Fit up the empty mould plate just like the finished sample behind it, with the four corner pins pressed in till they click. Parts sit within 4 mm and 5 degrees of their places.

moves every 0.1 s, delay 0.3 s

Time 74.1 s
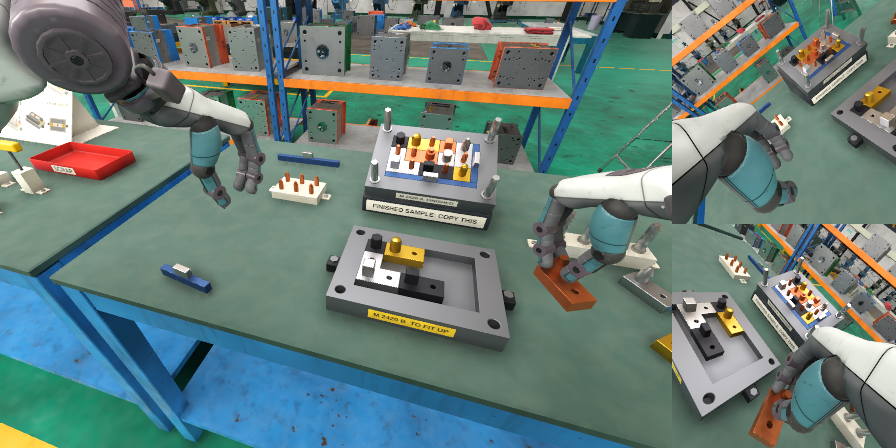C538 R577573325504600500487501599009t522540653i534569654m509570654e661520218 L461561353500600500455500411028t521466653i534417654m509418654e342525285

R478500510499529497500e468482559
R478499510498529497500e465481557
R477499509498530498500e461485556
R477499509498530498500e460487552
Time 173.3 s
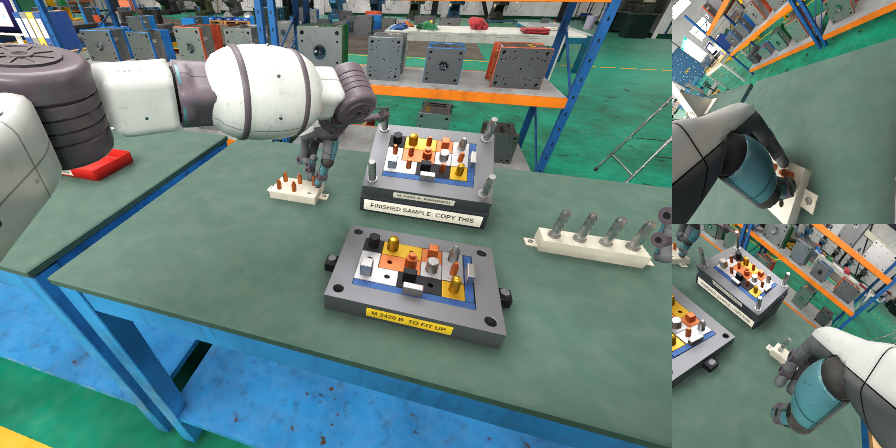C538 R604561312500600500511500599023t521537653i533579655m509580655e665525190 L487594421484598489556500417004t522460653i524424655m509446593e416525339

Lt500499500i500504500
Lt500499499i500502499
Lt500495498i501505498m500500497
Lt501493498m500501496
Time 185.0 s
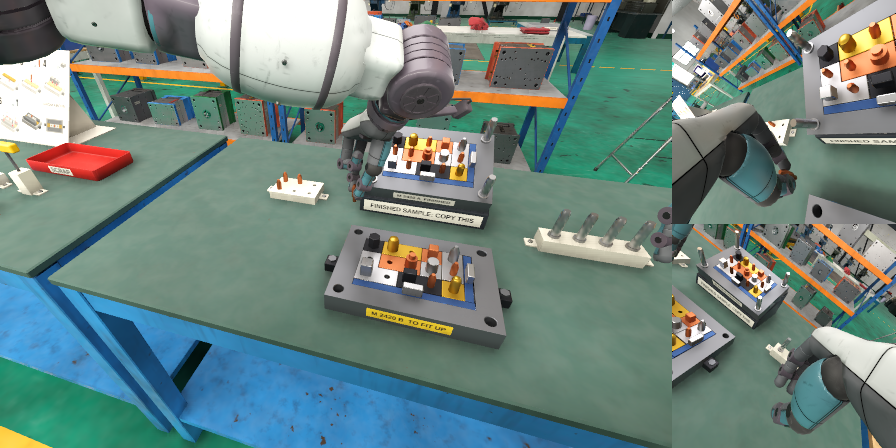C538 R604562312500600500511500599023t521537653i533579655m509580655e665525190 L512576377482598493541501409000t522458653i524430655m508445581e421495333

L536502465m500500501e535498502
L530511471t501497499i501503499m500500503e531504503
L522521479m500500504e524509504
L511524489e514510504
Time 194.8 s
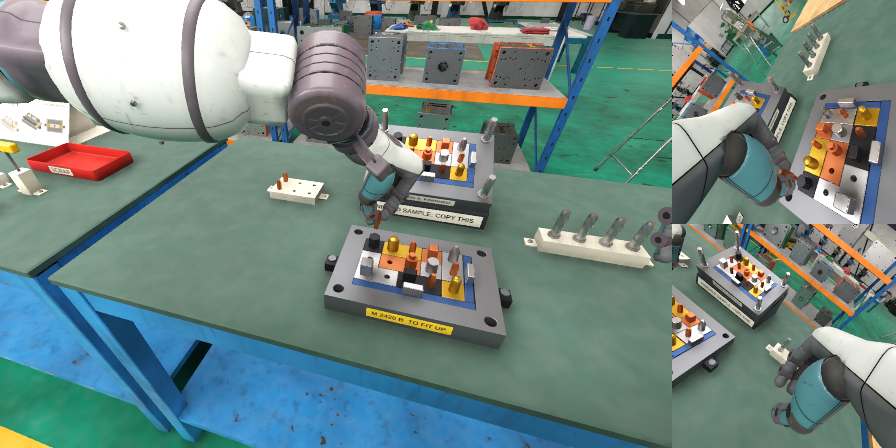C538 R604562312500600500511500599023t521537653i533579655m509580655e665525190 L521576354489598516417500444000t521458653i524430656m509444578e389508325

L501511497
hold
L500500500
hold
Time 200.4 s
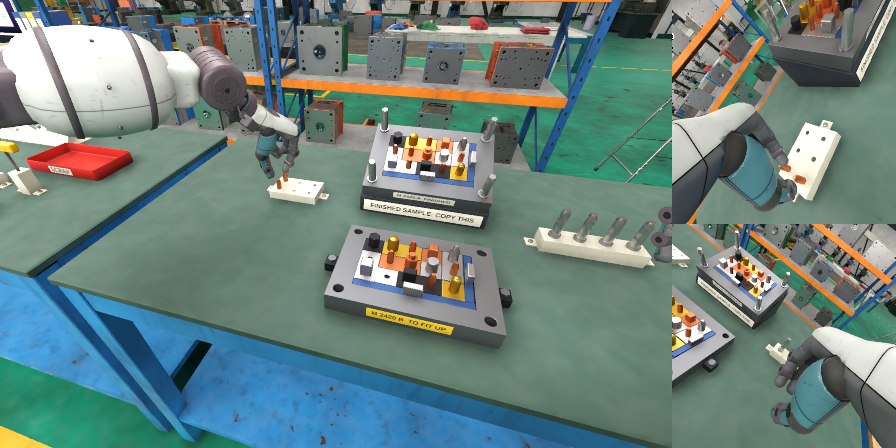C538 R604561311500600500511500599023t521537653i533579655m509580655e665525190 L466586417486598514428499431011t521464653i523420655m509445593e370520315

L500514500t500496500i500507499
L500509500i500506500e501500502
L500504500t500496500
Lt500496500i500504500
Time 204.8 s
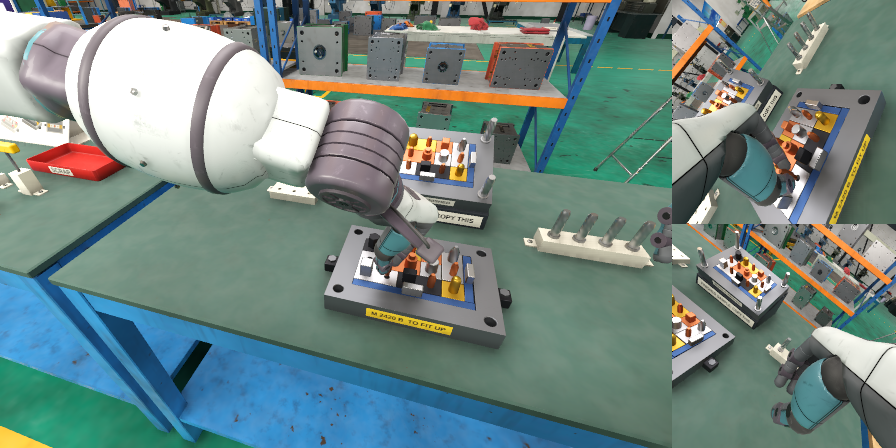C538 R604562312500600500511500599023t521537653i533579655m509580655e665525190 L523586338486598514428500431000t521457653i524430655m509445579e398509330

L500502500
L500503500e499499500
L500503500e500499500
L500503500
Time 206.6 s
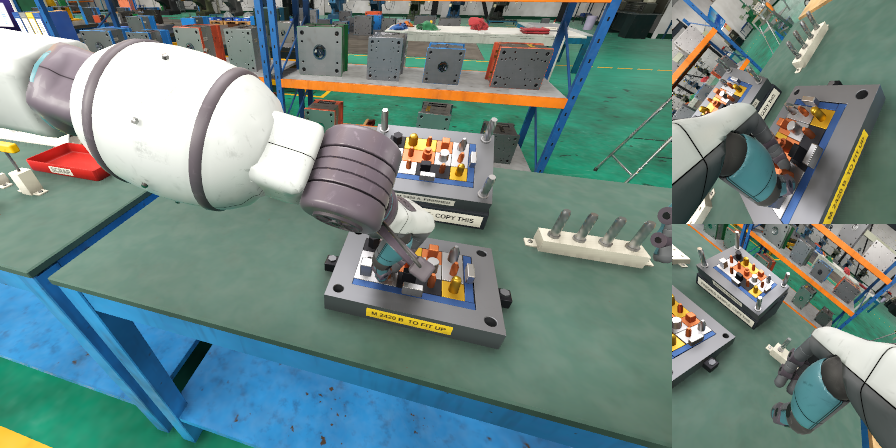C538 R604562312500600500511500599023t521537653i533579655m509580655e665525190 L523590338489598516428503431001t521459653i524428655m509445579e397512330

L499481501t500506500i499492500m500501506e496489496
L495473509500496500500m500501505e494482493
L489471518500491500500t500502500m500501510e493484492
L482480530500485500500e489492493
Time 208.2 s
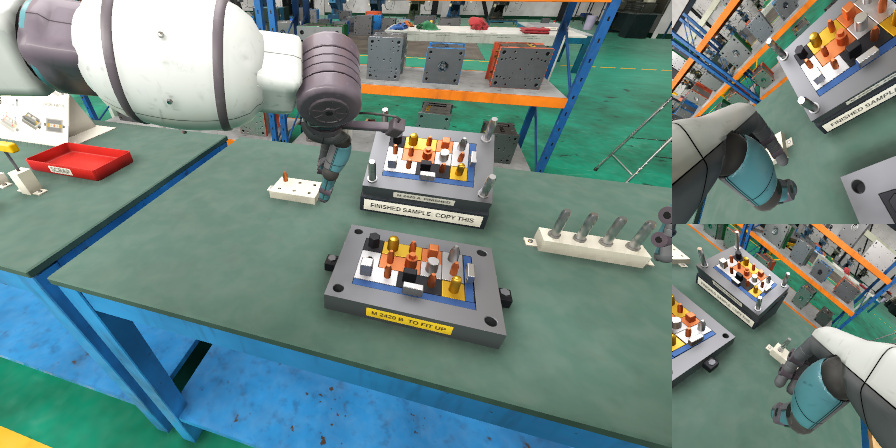C538 R604561311500600500511500599023t521537653i533579655m509580655e665525190 L495577383481598502495501400011t521464653i523420655m509446592e392507326

L473502544500479501500e516503508
L473501545501479501500e518504509
L474503544501479501500e519506509
L475510541500481501500e521509510
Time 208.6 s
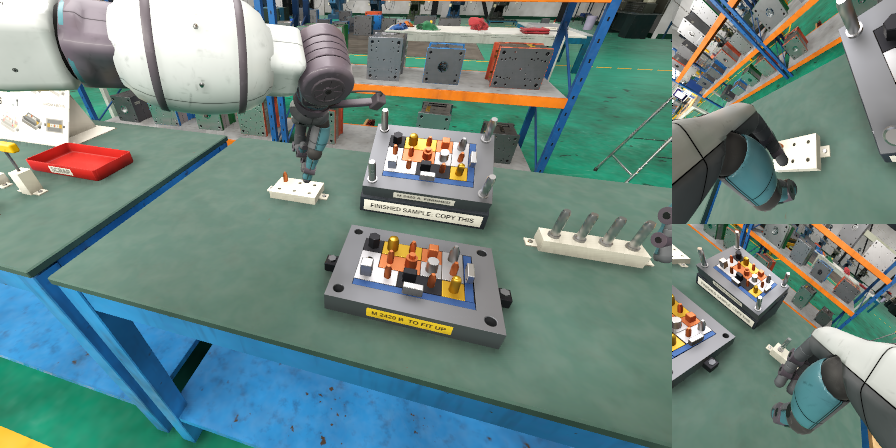C538 R604561311500600500511500599023t521537653i533579655m509580655e665525190 L483577402482598495527500404011t521464653i523420655m509446592e396508329

L479517535500484501500e521510510
L487519523501490501500e514510507
L494517510502495501500
L498512502
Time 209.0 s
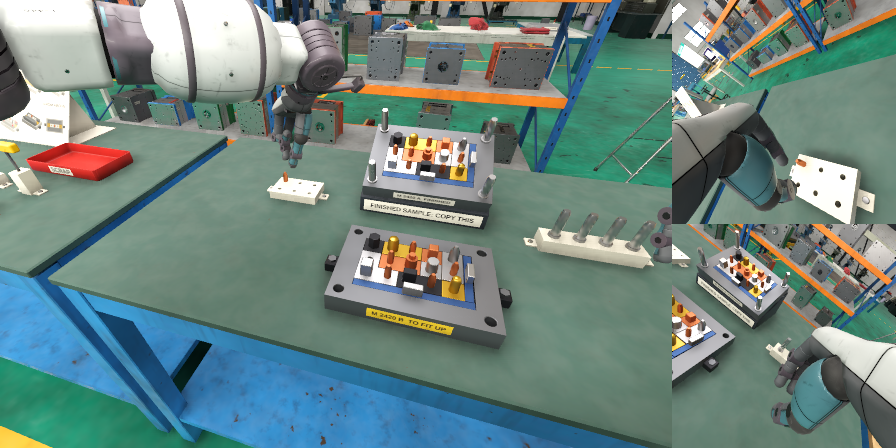C538 R604561311500600500511500599023t521537653i533579655m509580655e665525190 L472579421484598489555499416011t521464653i523420655m509446592e404510333

L500503501501500500500
hold
hold
L500506500
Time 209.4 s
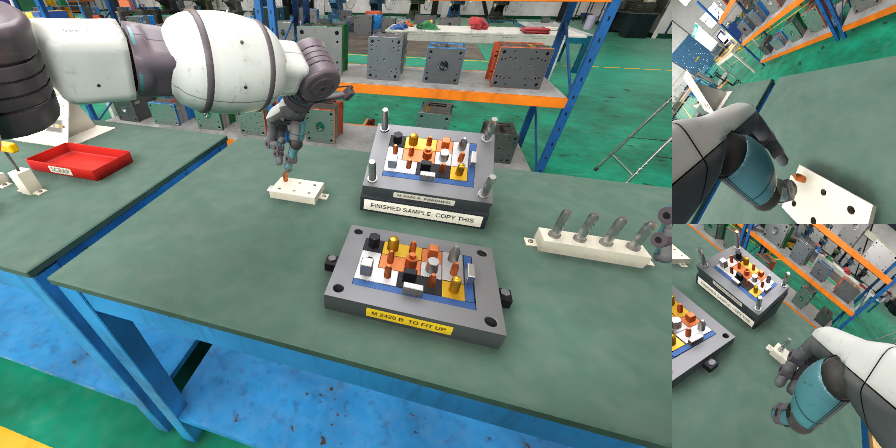C538 R604561311500600500511500599023t521537653i533579655m509580655e665525190 L468585427484598488563500422011t521464653i523420655m509446592e408514335

L500512500
L500516500
L500516500t500498500i500504500
L500513500t501495500i501507500
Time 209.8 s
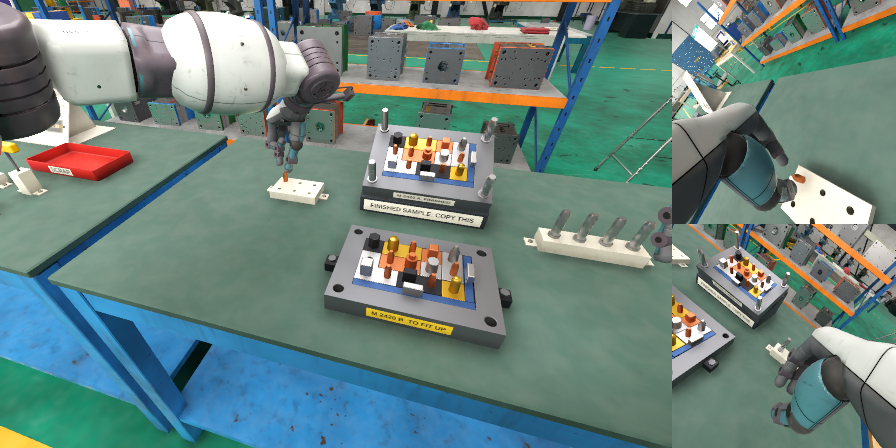C538 R604561312500600500511500599023t521537653i533579655m509580655e665525190 L468586427485598488563500422011t521464653i523420655m509446592e408515335

L500509500i501507500
L500505500t500495500i501507500
Lt500496500i501507500
Lt500496500i501507500
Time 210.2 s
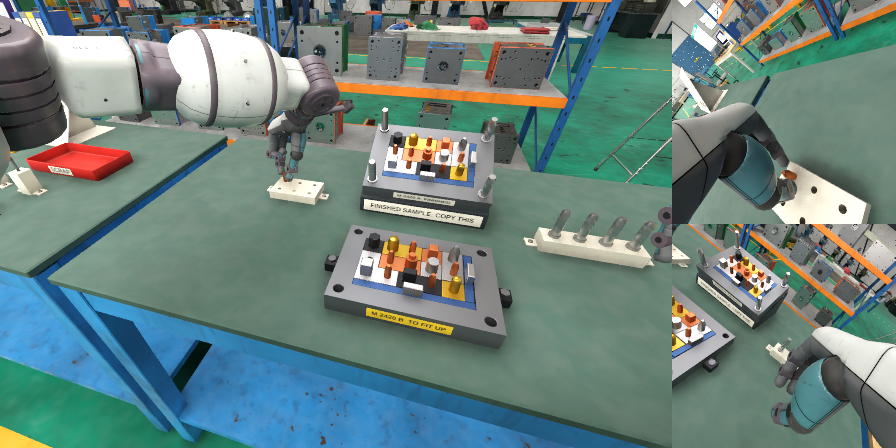C538 R604561311500600500511500599023t521537653i533579655m509580655e665525190 L468593427484598488563500422008t521462653i523423656m509446592e408518335

Lt500499500i501504499
Lt500496499i501506498m500500499
Lt501492497i501509496m500501496
Li501508497
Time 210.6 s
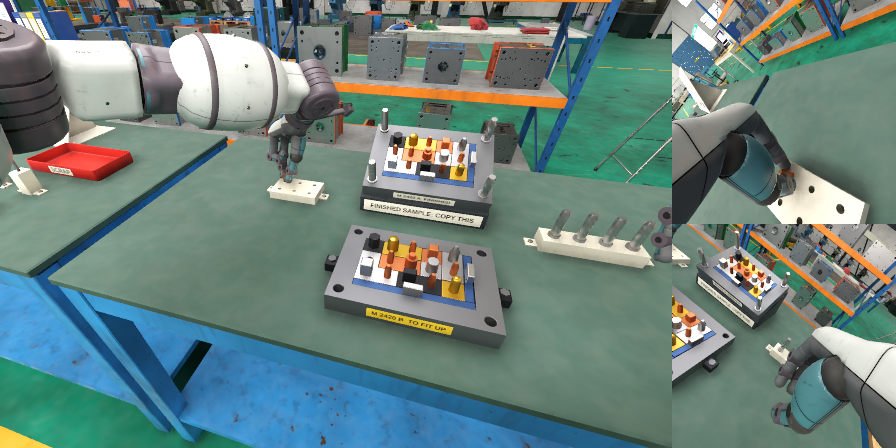C538 R604561312500600500511500599023t521537653i533579655m509580655e665525190 L468594427484598488563501422000t521458654i524429656m509446592e408519336

Lt501491497i501509497m500500496
Lt501492498m500500496
L500499500m500500496
L500493500
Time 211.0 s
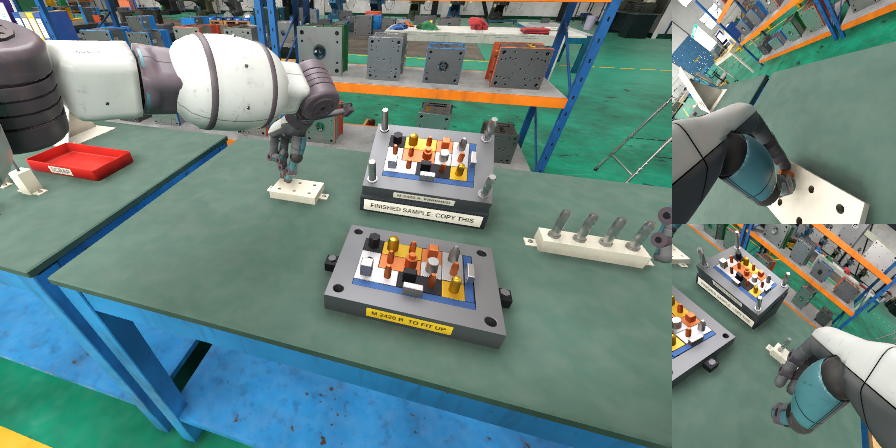C538 R604561312500600500511500599023t521537653i533579655m509580655e665525190 L468594427484598488563500422000t521458653i524430655m509447589e408519336

L501485499m500500496e500490499
L503476495e499486497
L508471488m500500496e498484496
L515474475e497486496
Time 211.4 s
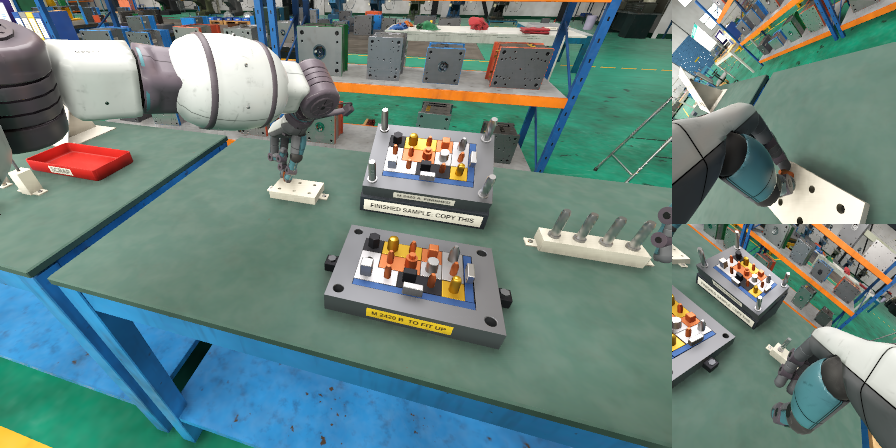C538 R604561311500600500511500599023t521537653i533579655m509580655e665525190 L468593427484598488563500422000t521458653i524430655m509447585e408518335

L522477465m500499498e498485496
L526486458
L528491456
L528497455t502492498m500498499e505493500
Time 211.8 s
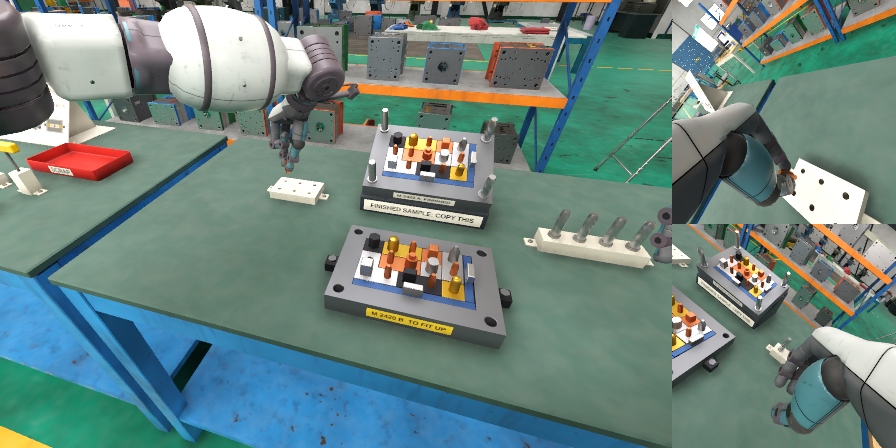C538 R604561311500600500511500599023t521537653i533579655m509580655e665525190 L472582421485598489563501422000t521458653i524430655m509446581e407512334

L528500456
L529501455
L529501455e512494502
L529500455e518481500
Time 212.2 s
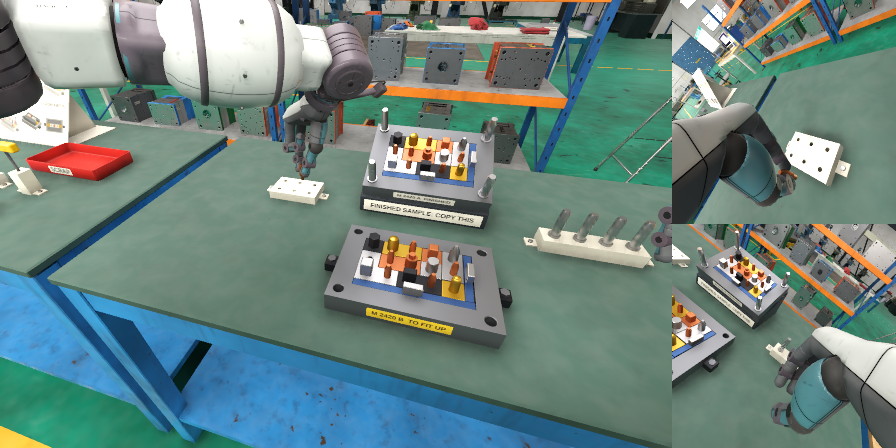C538 R604561312500600500511500599023t521537653i533579655m509580655e665525190 L483578403485598489563501422000t521458653i524430655m509445579e407508333

L529500455e520480500
L529499454e521488502
L529500454e523486501
L529500456e527477498
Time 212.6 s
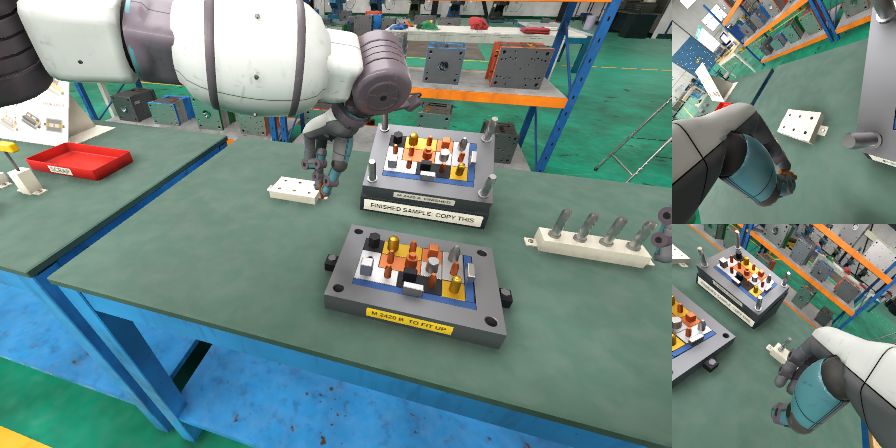C538 R604561311500600500511500599023t521537653i533579655m509580655e665525190 L495578383485598489563501422000t521458653i524431655m509444579e412504333

L529501456e529484500
L526506458e526496503
L522512465e524501504
L513518480
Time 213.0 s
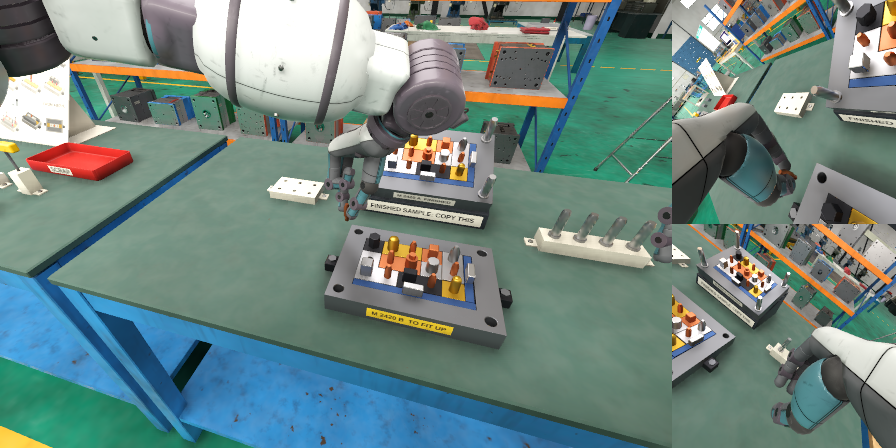C538 R604561311500600500511500599023t521537653i533579655m509580655e665525190 L507578364485598489563501422000t521458653i524431655m509444579e422496333

L505518493
L500512500
L500504501
hold
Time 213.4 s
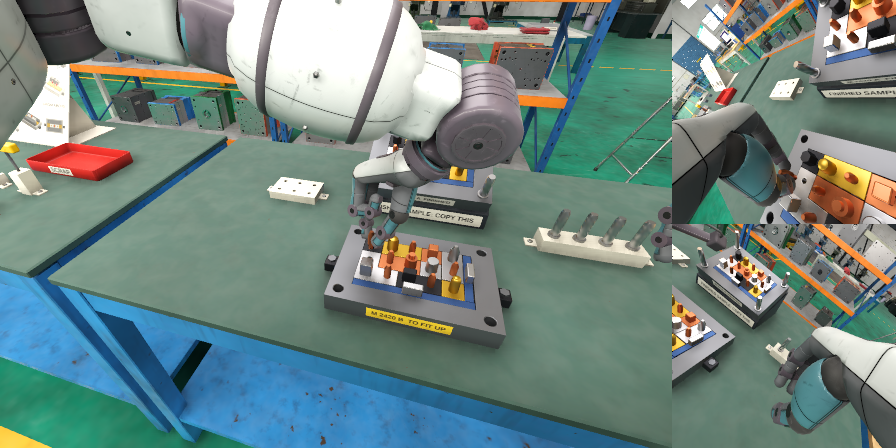C538 R603561312500600500511500599023t521537653i533579655m509580655e665525190 L516582350485598489563501422000t521458653i524431655m509444579e432496335

hold
L500501500
L500503501
L499503501
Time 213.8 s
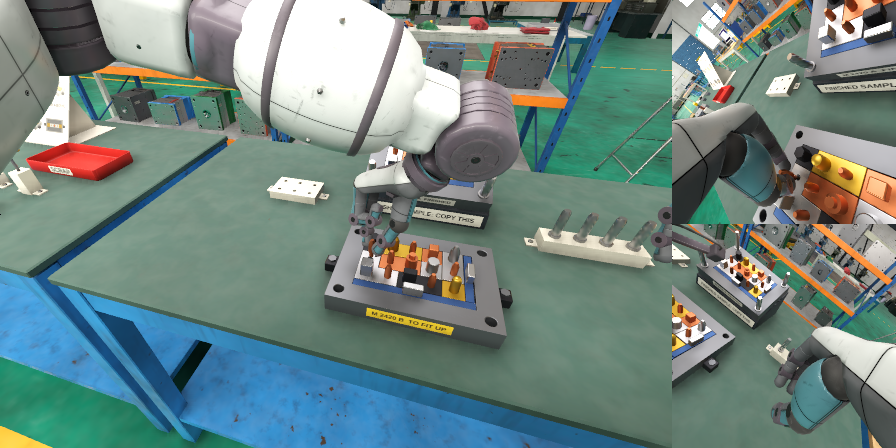C538 R604561312500600500511500599023t521537653i533579655m509580655e665525190 L517585349485598488563500422000t521458653i524431655m509444579e432498335

L500503500501500501500
L500503500
L500503500
L500503501
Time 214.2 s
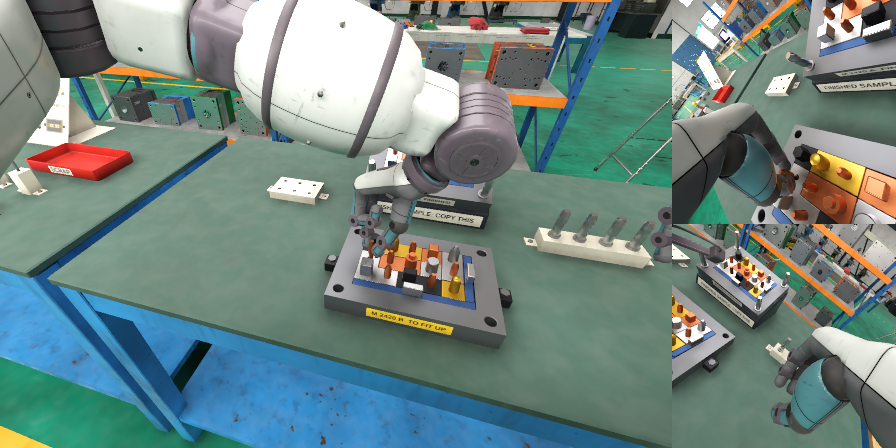C538 R604561311500600500511500599023t521537653i533579655m509580655e665525190 L516586350485598488563500422000t521458653i524431655m509444579e432498336

L500503500
hold
L500500500
hold
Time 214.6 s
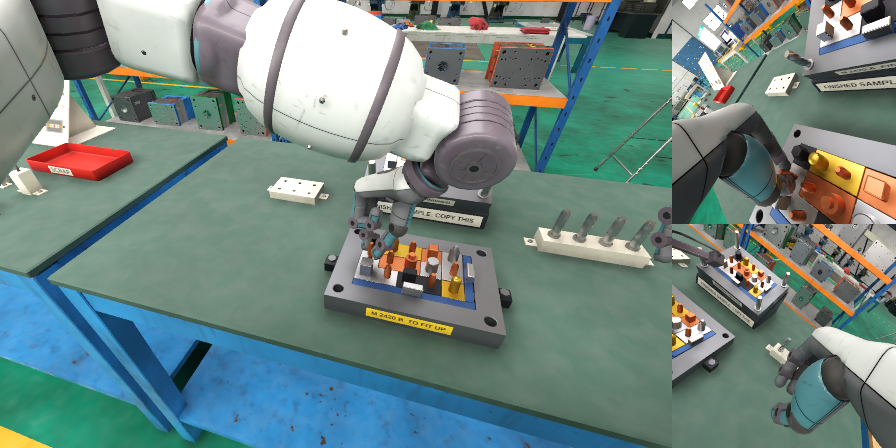C538 R604561312500600500511500599023t521537653i533579655m509580655e665525190 L516588350484598489563502422000t521458653i524430655m509444579e433499336

hold
R501494507t500497500i500503500m500503500 L500502500
R502489516500499500500 L500504500
R503491531500498500500t500497500 L500506500
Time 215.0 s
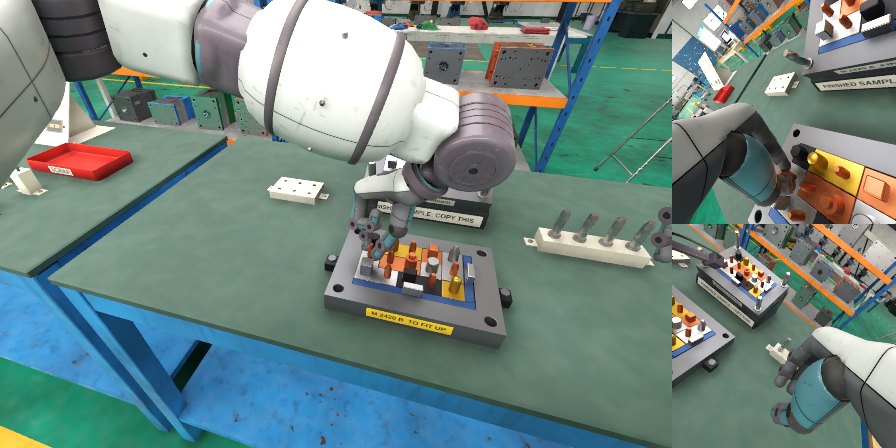C538 R604561312500600500511500599023t521537653i533579655m509580655e665525190 L516588350484598489563502422000t521458653i524430655m509444579e433499336

R505497544500498500500 L500506500t502494499i501507499
R505500551500498500500e495489542 Lt500498500i500502500
R506501553500498500500e493489543 Lt500501500i500500499
R506501553501497500500e492491541 Li500499499
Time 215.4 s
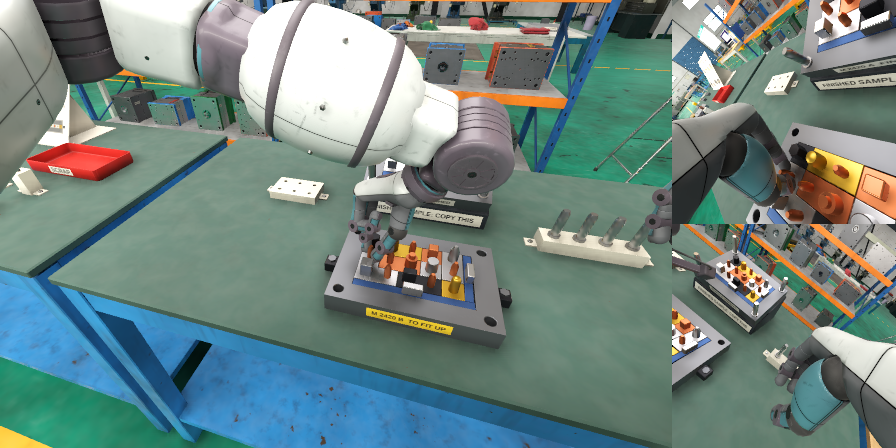C538 R604558319500600500509500600028t521534653i533582655m509582655e665523197 L516590350484598489563502422000t521458653i524430655m509444579e434500337

R506503553501497499500e491495541 L500500500t500501499
R506508553501497499500e490497540 L500500500t500501500i500499500
R506515550e489501539 L500499500t500503500i500497500
R505525542501498500500e491506531 L500491500t500504500i499495500
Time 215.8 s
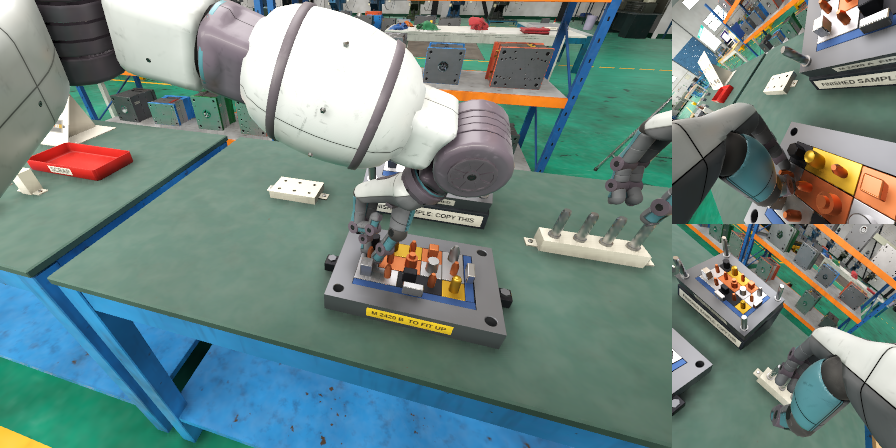C538 R607558341499600499505501600029t521533653i533582655m509583655e662519215 L516590350484598489563502422002t521459653i524429655m509444579e434500336

R504532532e493510523 L499481500t500503500i499496500e497486495
R503529518 L498468499500502500500t500501500i499496500m500502504
R501522507 L495460499500504500500t500499500m500501504
R500513501 L487456499501507499500t500498500m500500507
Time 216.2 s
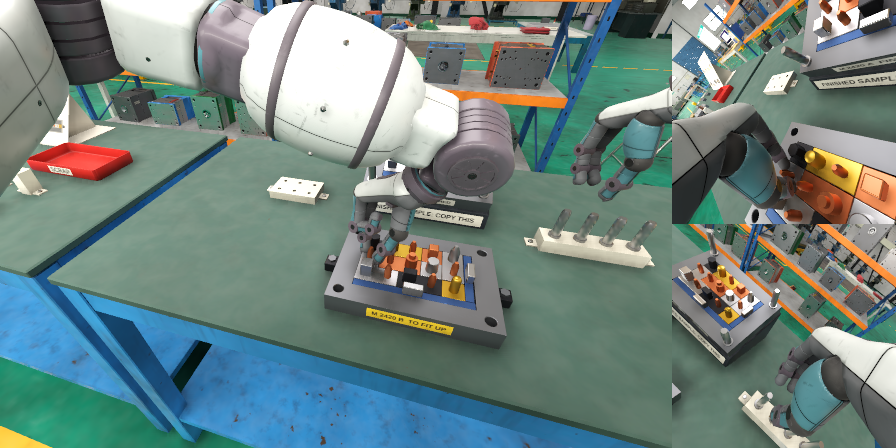C538 R609564362500600498502502600029t521533653i533582655m509583655e657519232 L516589350484598489563502422006t521462653i524426655m509444579e433500336

L479457500501511498500m500500505e461480485
L469464501501517497500m500503506e446484481
L461471501501522496500t500499500m500502505e432494477
L456481501501525496500m499500506e422506474
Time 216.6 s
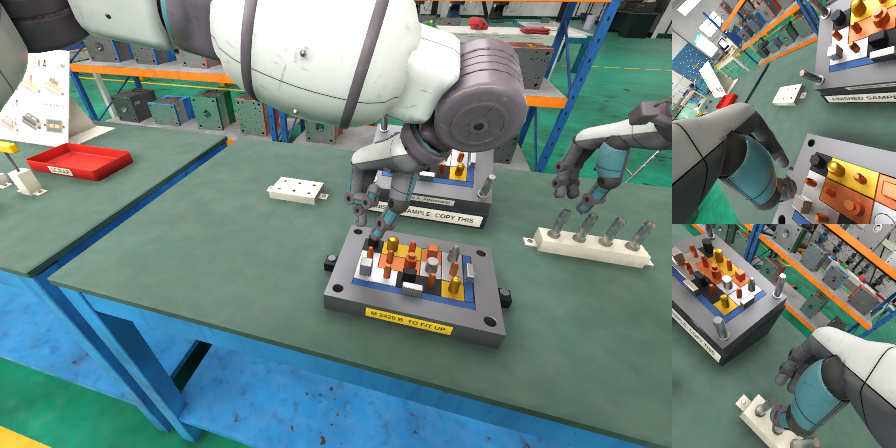C538 R609574367500600499501501600029t521533653i533582655m509583655e656523236 L514573350484598491558502419008t521462653i523423655m509445583e426491332

L454489502501526496500e418517470
L455495502501525495500m500499502e419526466
L456498502500525495500e422533461
L456500502499525495500e426538456
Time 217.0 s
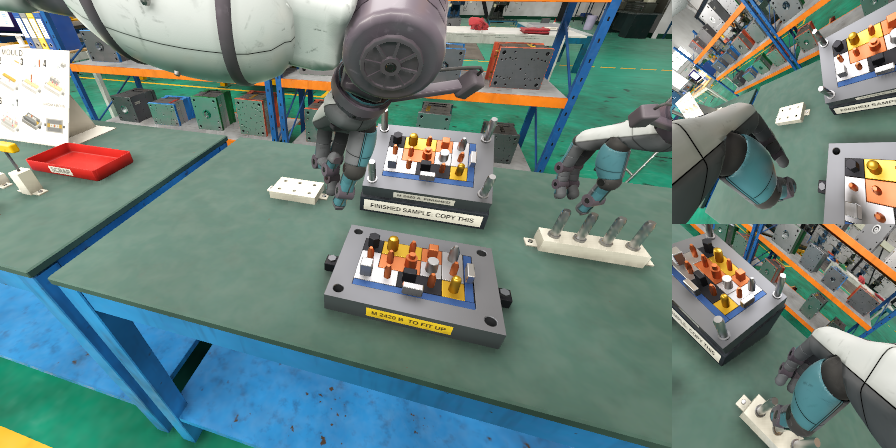C538 R610574367500600500501500600029t521533653i533582655m509583655e656523236 L498560351487599497530501405006t521461653i523422655m509447590e399488323

L455501502499525495500e430543451
L456501503499524495500e439548451
L458502503498523495500e450552454
L467506503498518496500e465544464
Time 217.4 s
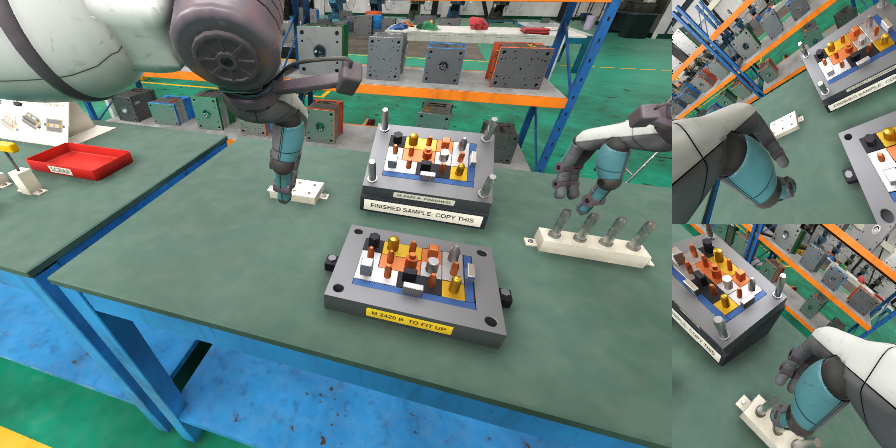C538 R610574367500600500501500600029t521533653i533582655m509583655e656523236 L480558352492600501493500400006t521461653i523422655m509446592e366501306

L480511503499511497500e480529477
L492510502499505499500e492513490
Le498504498
L500500500
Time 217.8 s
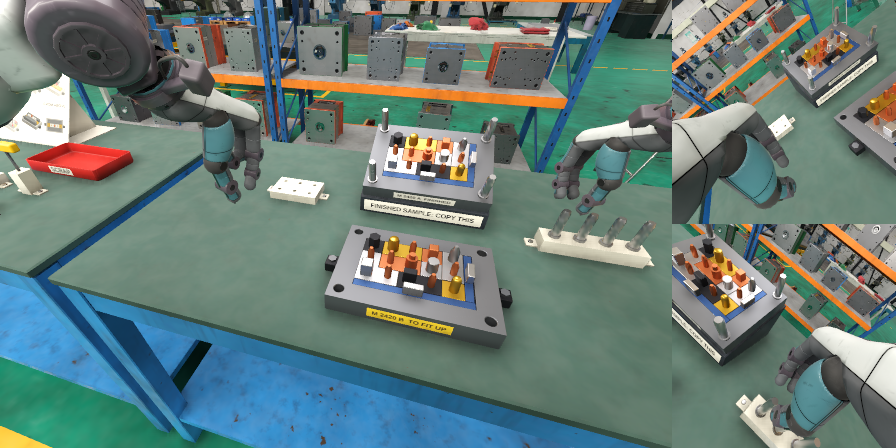C538 R610574367500600500501500600029t521533653i533582655m509583655e657523236 L463559352499600501460500408006t521461653i523422655m509446592e345521288

hold
hold
hold
R499506501
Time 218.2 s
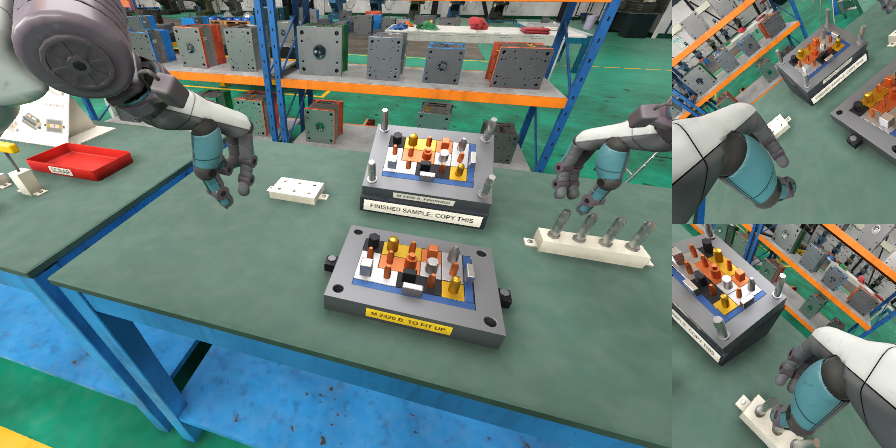C538 R610574367500600500501500600029t521533653i533582655m509583655e656523236 L460562353500600500456500410006t521461653i523422655m509446592e342525285

R498512501
R498516501
R499518500
R500519500
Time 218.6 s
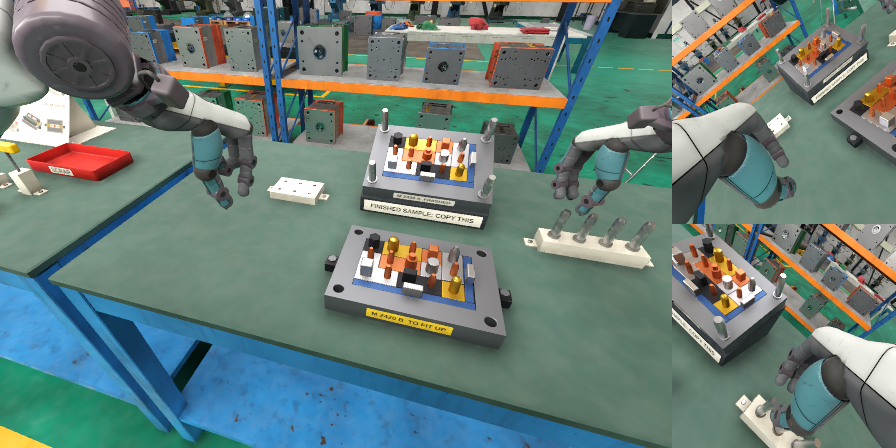C538 R609575367500600500501500600029t521533653i533582655m509583655e656523236 L460562353500600500456500410006t521461653i523422655m509446592e342525285

R500519500t500503500i500497500m500498500e500503501
R500519500t500506500i500494500m500495500
R500517500t500506500i500494500m500495500
R500514500t500505500i500493500m500495500
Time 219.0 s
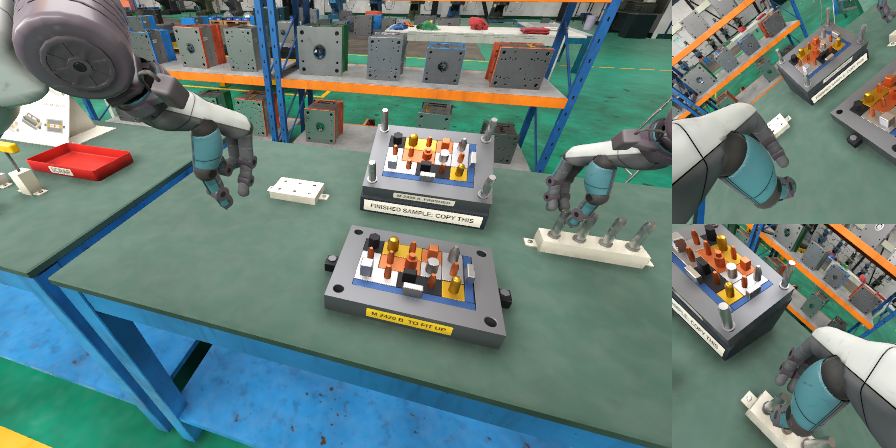C538 R609583368500600500501500600029t521533653i533582655m509583655e657526236 L460562353500600500456500410006t521461653i523422655m509446592e342525285

R500510500t500505500i500493500m500495500
R500505500t500500499i500493500m500495500
Rt500499500i500493500m500495500
Ri500493500m500495500
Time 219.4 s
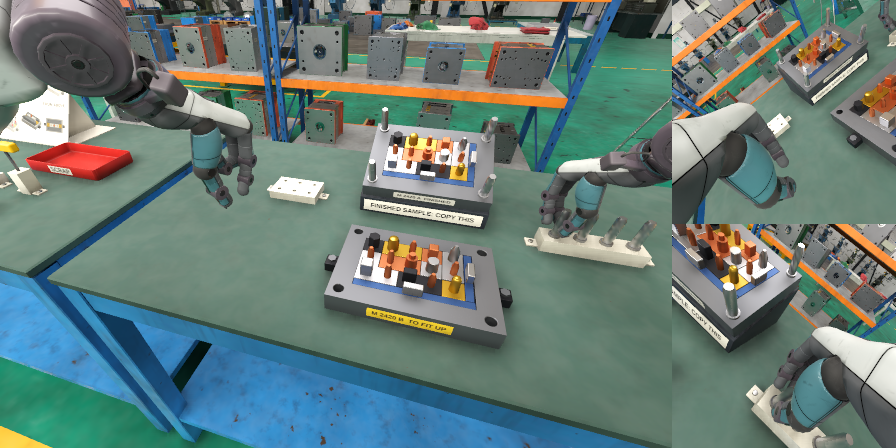C538 R609590367500600499501501600018t521539653i533576655m509578655e657528236 L460562353500600500456500410006t521461653i523422655m509446592e342525285

Ri500495499m500495500
Ri500497499m500494500
Rm500494500
Rt500506498i499496499m500499498
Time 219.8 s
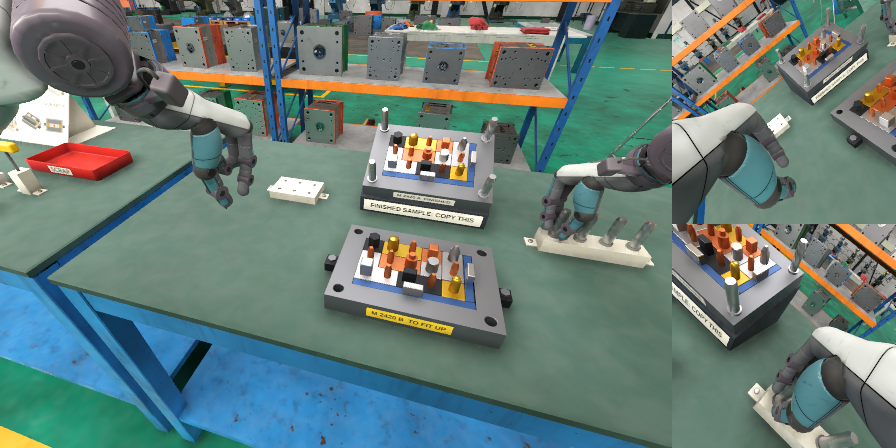C538 R609591367500600500501500600011t521539653i534568656m509571655e657528236 L460562353500600500456500410006t521461653i523422655m509446592e342525285

Rt501510497i499494498m500497497
Rt501512497i499494498m500496497
hold
Rm499495497
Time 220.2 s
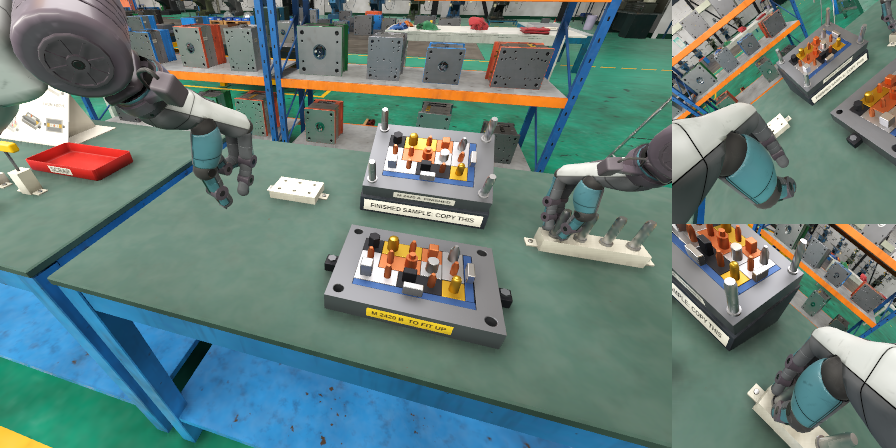C538 R609591368500600500501500600008t521538654i534565655m509568656e657528236 L460562353500600500456500410006t521461653i523422655m509446592e342525285

Ri498495498m499494497
hold
R500499500t501510498i498494498
R500493500
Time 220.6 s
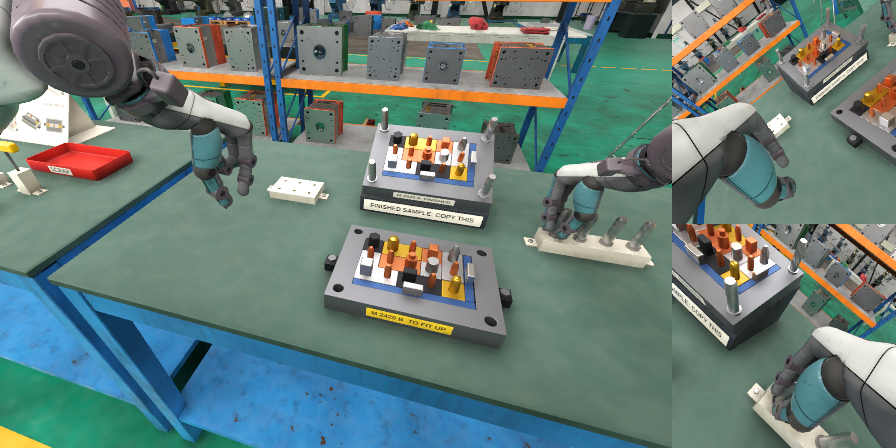C538 R609591368500600500501500600006t521540653i534564655m509570655e657528236 L460562353500600500456500410006t521461653i523422655m509446592e342525285

R500486500
R500478500t502511497i498492498m500495498
R499472499i498492497
R495463500t502512496m500494497e498484501
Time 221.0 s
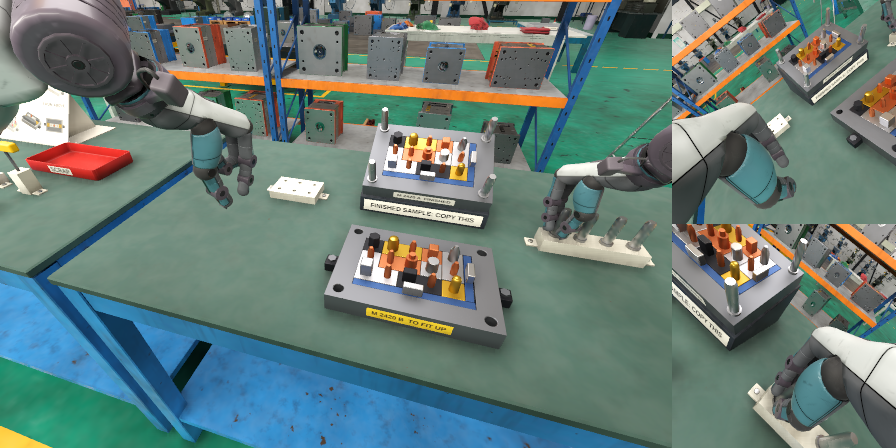C538 R609590367500600500501500600004t521541653i534564655m509568654e657528236 L460562353500600500456500410006t521461653i523422655m509446592e342525285

R489457500t502513496e497481504
R480455500e494479507
R472458499e492479511
R464463500i498492497
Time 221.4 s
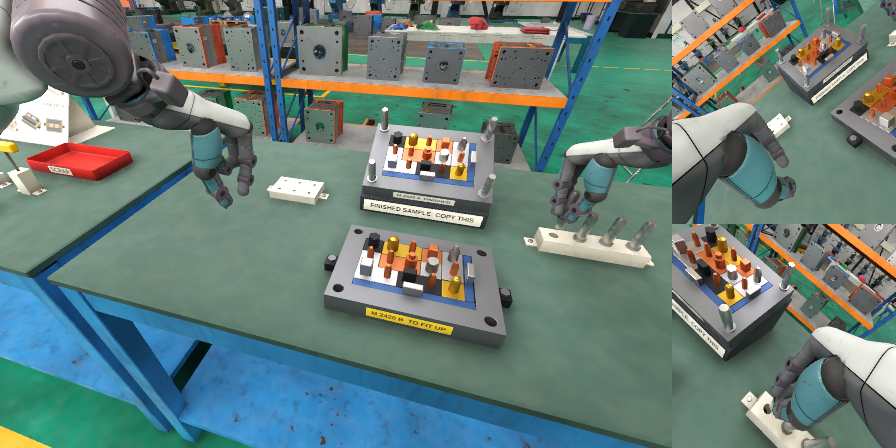C538 R608579367500600500501500600004t521541653i534563655m509568654e656524236 L460562353500600500456500410006t521461653i523422655m509446592e342525285

R457469501
R452477500e486485522
R449483501e484482523
R448488501e483484524
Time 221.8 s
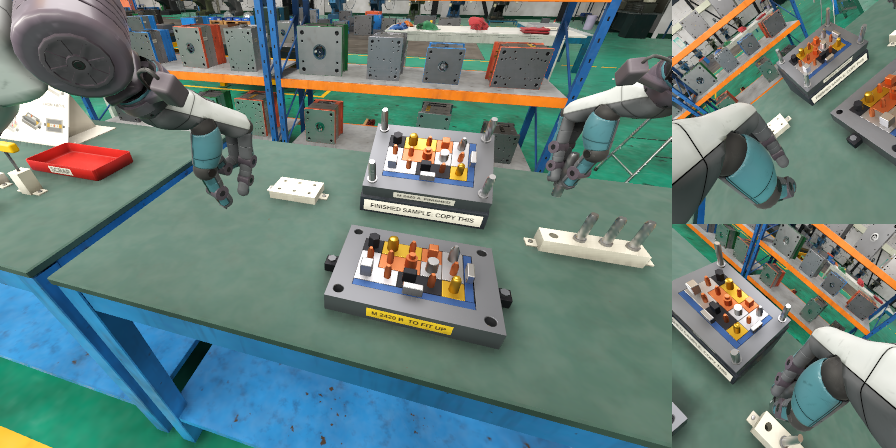C538 R597561367500600500501500600004t521541653i534563655m509568654e653516241 L460562353500600500456500410006t521461653i523422655m509446592e342525285

R447492500e482487525
R447496500e481490526
R447498500e478490528
R447501500e477491528
